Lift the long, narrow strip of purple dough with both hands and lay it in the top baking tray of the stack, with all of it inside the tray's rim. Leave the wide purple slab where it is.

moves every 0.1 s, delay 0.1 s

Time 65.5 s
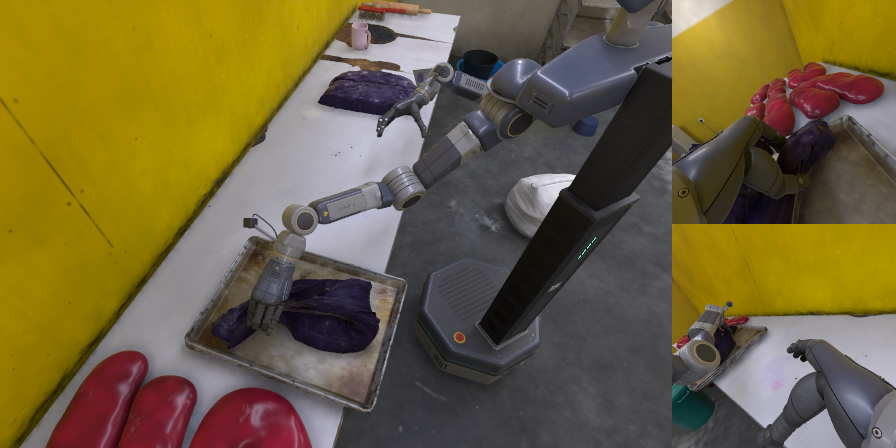C548 R550671494492557418400495506096t516480618i521614620m504614621r487615617l472612597e653673525 L453693355469592478520529593059t526493625i522419629m503419628r486416624l472401605e544666429

Lt482511497i500489496m500491498r501494498l501504502
Lt482508497i501497499m500494499r502494498
Lt483506497
Lt484504497i500502500
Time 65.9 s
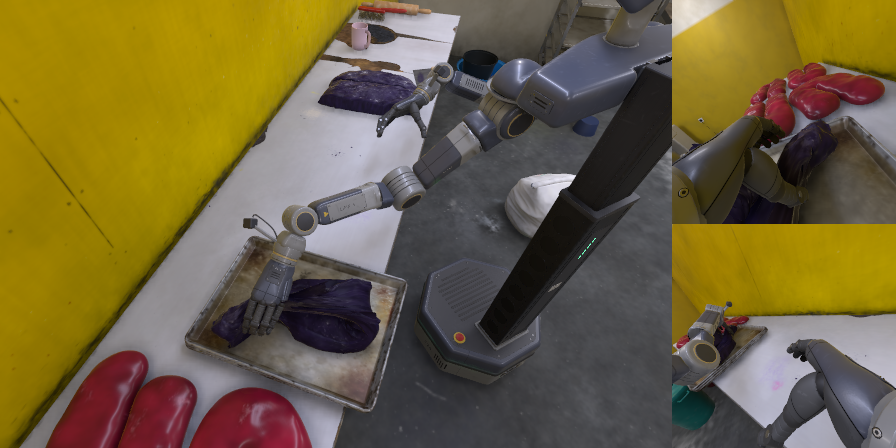C548 R550671494492557418400495506096t516480618i521614620m504614621r487615617l472612597e653673525 L453693355468592478520529594083t519503624i521404625m504406625r487407622l473406607e544666429

L508501499t484503498r500499500l499499500
L512501499499503499500t486504498
L515498499499504498500t496502500i500505501m500503500r500505500l500503501
L514489503500504497500t498483503i500518500m500514499r500513500l500511502
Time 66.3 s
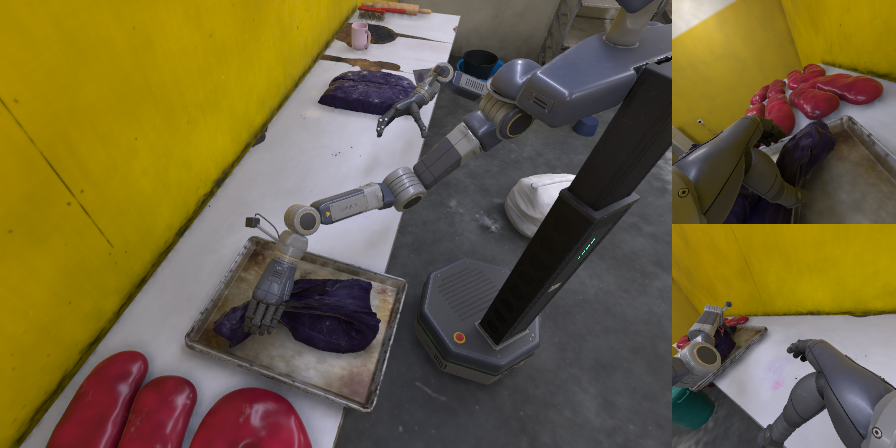C548 R550671494492557418400495506096t516480618i521614620m504614621r487615617l472612597e653673525 L454692355468592478522530593083t517504624i521406625m504406625r488405621l472406607e544667430

L511478507500505497500t497483503l500508502
L508467512500506497500t495491501i500509499r500508500l500499500
L506459515500506497500t493509497i500485499m500489500r500489500l500492498
L504457518501506497500t494513496i500483500m500487501
